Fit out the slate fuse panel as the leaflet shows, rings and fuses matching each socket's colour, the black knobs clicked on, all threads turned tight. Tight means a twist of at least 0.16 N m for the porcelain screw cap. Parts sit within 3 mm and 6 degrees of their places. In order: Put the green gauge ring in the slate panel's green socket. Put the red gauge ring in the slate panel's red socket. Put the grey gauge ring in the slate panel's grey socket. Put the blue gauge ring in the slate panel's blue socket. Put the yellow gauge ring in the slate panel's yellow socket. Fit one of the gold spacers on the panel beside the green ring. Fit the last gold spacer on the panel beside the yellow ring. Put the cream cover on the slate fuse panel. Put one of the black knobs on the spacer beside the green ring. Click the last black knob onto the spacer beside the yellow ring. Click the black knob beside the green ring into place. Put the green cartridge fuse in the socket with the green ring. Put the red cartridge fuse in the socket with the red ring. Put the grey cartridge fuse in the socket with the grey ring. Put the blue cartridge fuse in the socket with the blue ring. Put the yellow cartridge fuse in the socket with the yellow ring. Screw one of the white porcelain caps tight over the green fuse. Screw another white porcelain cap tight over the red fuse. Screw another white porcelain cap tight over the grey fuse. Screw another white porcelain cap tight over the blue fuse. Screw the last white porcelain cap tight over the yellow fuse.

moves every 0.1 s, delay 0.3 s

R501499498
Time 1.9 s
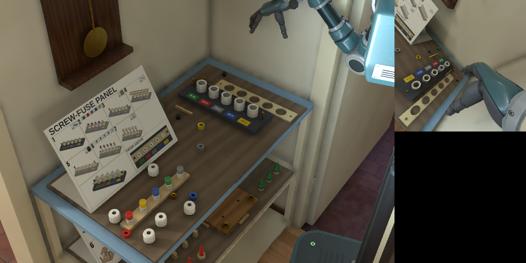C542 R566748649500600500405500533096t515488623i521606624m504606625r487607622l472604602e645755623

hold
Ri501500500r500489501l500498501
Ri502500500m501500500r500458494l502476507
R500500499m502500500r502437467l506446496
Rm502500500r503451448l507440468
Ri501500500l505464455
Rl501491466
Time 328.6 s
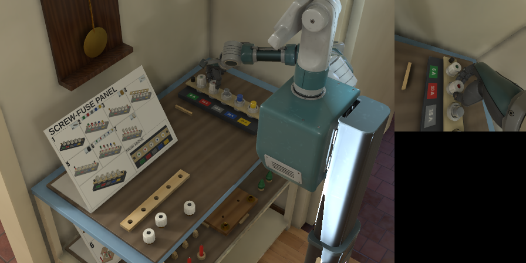C542 R519805651500600501461499592026t514526624i524568625m506566624r490543556l478541551e609742605

R498500499500536500500
hold
Rt509532487i497483494m500488495
hold
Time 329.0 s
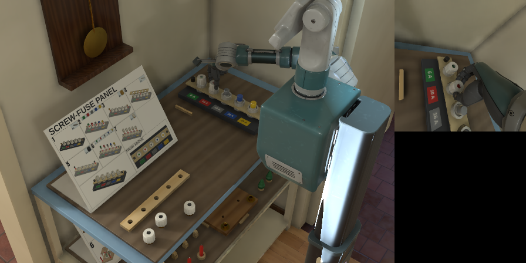C542 R519805651500600500495500600026t514526624i524567625m506566624r490543556l478541551e601747604

hold
R499500499500523499500
R499500499500543500500
R500500498500537499500e464508496
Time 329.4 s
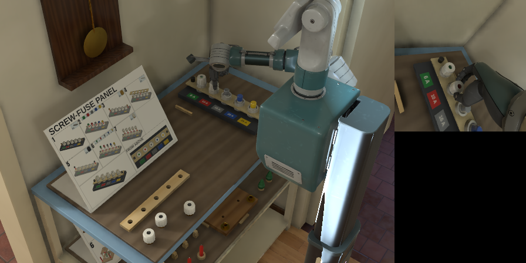C542 R519805651500600500500500600026t513525624i524567625m507567624r490543556l478541551e600748604

Rt517532488m498486494
R503499498500504499500t521531489m498484494
Rt522531488
R502499498
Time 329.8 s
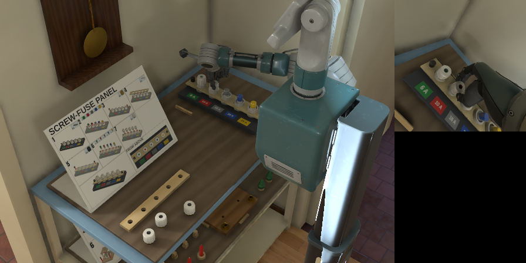C542 R518805651500600500539500592024t504528622i525565624m507568625r490543556l478541551e589751602

Rt512516497i497492498m499492498
Rt499500500i499500500m500499500
Rt500499500i500501500m500501500
Rt501499500i500501500m500501500
Rt501499500i500501500m500502500
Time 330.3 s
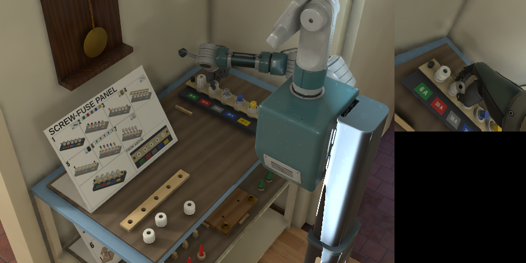C542 R518805651500600501539499592027t504526623i526567625m506569625r490543556l478541551e589751602

Rt500498500i500502500m500503500
Rt504492500i499507500m500506500r500500503l500500502
Rt507493501i498507500m500504500r500499504l500499503
Rt507496501i499504500m500502500r500497504l501498506
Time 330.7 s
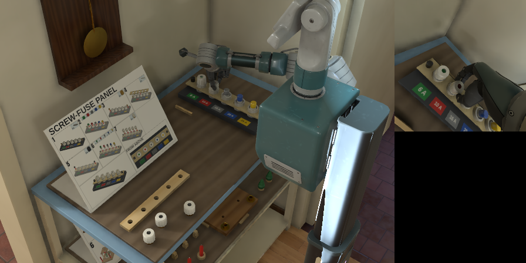C542 R519805651501600500541500591032t505524623i526569625m506572625r490543556l478541551e589751602

Rt505499501i499501500r500498505
Rr500499505l500500503
Rt502501500r500501503l500500502
Rr500500502l500500502
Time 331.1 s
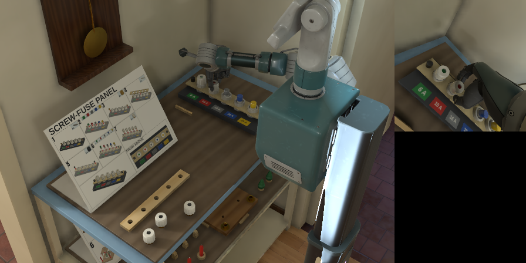C542 R519805651501600500541500591042t513518624i524575625m506575625r490540561l479539557e589751602

Rr500500502
hold
R500497499
R500489499
R500479496500499500500
R496473483500494500500
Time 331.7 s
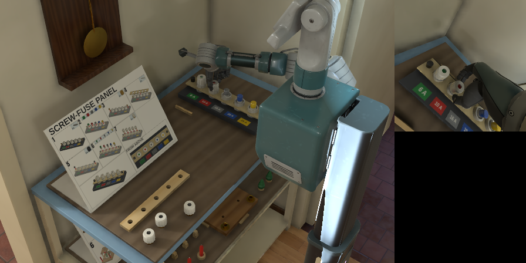C542 R519805651501600500541500591041t514519624i524575625m506575625r490540566l478539559e588751602

R492474468500489500500t501499500
R487483454500484500500
R485492446500481500500i500501500m500501500
R483499442500479500500e505505497
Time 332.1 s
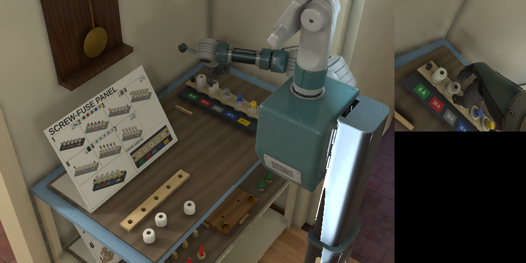C542 R518797648501600500536500593041t514519624i524575625m506575625r490540566l478539559e591749604

R483501441499479500500e502505497
R483502442499479499500e498506497
R483503442499479499500t500499500m500501500e495508496
R484504442500479500500e493508495
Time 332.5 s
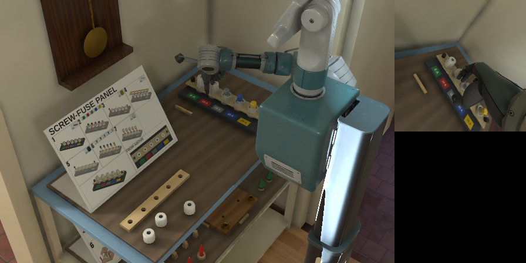C542 R511794624500600501507499600043t515518624i524576625m506576625r490540566l478539559e593751602

R484504442500478500500i500501500
R484504442500478500500
R483503442499479500500
R483503442499479500500
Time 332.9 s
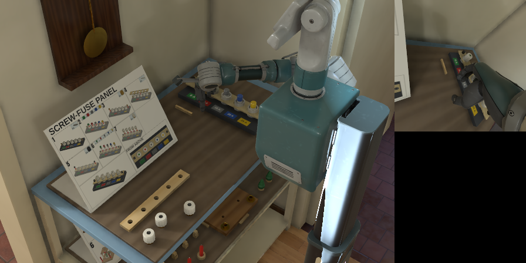C542 R504795601501600501477499597044t515517624i524576625m506577625r490540566l478539559e590754600

R483503442500479500500t500499500m500501500e480509492
R483504442500479500500e478508491
R483503442500479500500i500501500e476508489
R483503442499479500500e476509487
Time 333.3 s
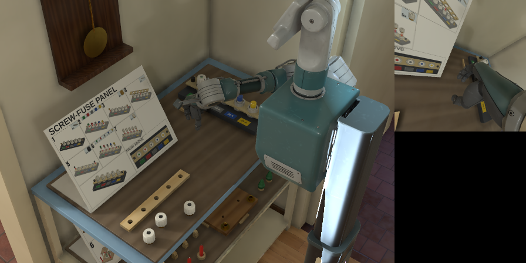C542 R498797578501600501450500586045t515517624i524577625m506577625r490540566l478539559e583759597

R483503442499479500500t500499500e474508486
R483503442499479500500e473508485
R484503442500479500500e472507483
R484503442500479500500e472506482
